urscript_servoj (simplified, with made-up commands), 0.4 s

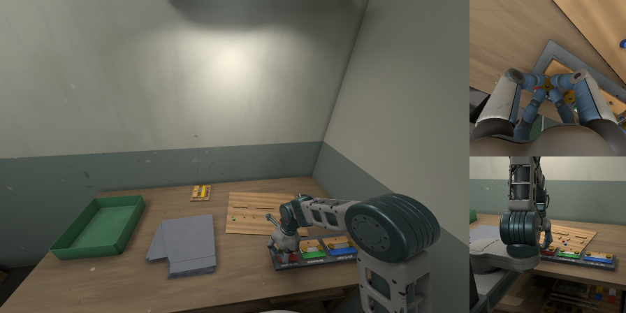R joints 94 -106 20 122 0 38 116, 370 -96 56, 0 0 -100, -24 -97 0, 18, tips 0 -20 157, 20 0 157, 0 17 156, -17 0 157. Torso joints 576. Base. Camera 29 152 771, 85 -10 -52, -12 -99 0
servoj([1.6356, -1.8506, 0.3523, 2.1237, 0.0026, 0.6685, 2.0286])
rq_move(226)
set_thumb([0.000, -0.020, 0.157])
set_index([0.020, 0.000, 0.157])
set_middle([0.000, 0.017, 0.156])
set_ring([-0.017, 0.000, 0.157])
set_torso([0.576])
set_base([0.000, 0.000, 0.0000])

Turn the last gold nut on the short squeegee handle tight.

servoj([1.6343, -1.8495, 0.3558, 2.1181, 0.0018, 0.6695, 2.0941])
rq_move(249)
set_thumb([0.000, -0.022, 0.157])
set_index([0.022, 0.000, 0.157])
set_middle([0.000, 0.014, 0.155])
set_ring([-0.014, 0.000, 0.156])
set_base([0.000, 0.000, -0.0004])
